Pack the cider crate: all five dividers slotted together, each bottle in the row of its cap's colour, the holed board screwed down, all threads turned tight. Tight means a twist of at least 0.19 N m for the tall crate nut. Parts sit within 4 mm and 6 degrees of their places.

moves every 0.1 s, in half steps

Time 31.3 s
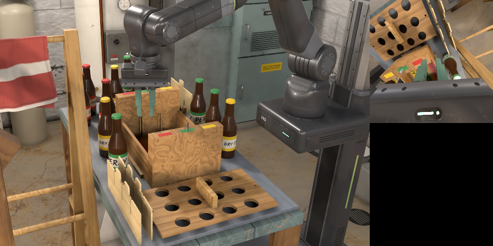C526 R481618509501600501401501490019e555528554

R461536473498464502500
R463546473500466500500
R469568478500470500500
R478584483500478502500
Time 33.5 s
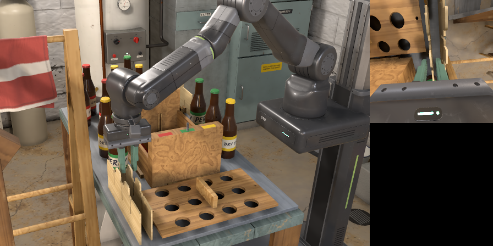C526 R471655500500600500409500459019e542550542

R502538502
R502518502
R502506502
hold
R502498502500500500481
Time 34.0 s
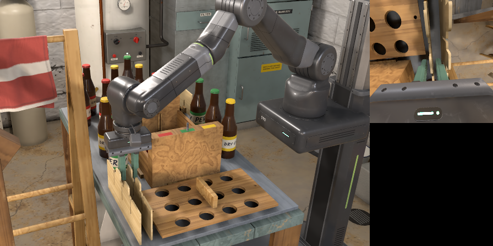C526 R471659500500600500409500459019e540552541

hold
hold
hold
hold
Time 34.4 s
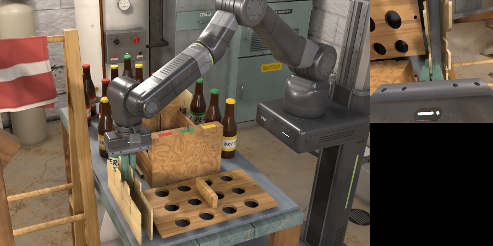C526 R471659500500600500409500459003e541552541

hold
R502494502
R502480502
R501460504
R501434506
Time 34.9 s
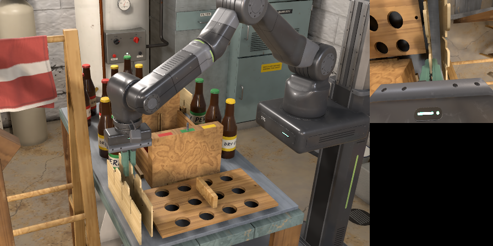C526 R472655501500600500409500459003e541550542

R501414506
R503400508
R503394508500498500500
R503392510
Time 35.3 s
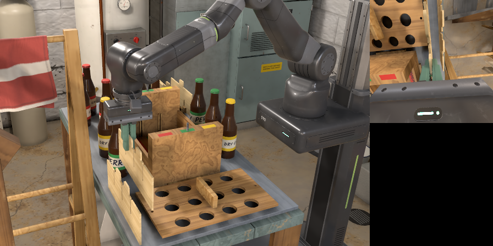C526 R472638502500600500409500459003e546541547

R504392513
R506394515
R507396521500498500500
R513406540500496500500
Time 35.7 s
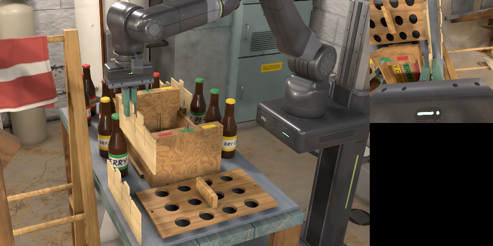C526 R473615504500600500409500458003e551533552

R520420561500494498500
R526448582500494498500
R528476596500492500500
R531492603500490500500
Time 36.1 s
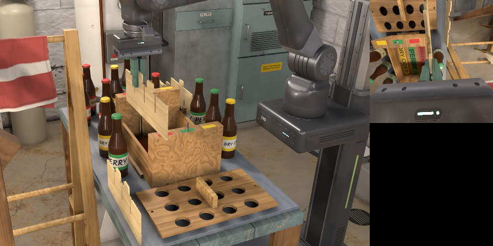C526 R477601518500600500411500454003e558522563

R533496605500490500500
R533498603500492500500
R533500603500492500500
R533500603502492500500
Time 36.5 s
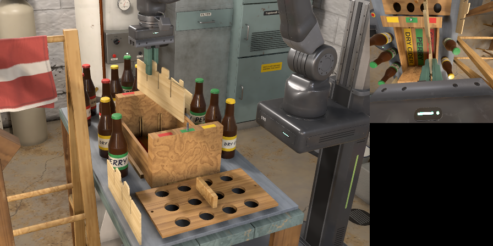C526 R484601543500600499415499448003e566512576

R531500603502492500500
R532502601500490500500
R532510599500490500500
R528534584502492500500
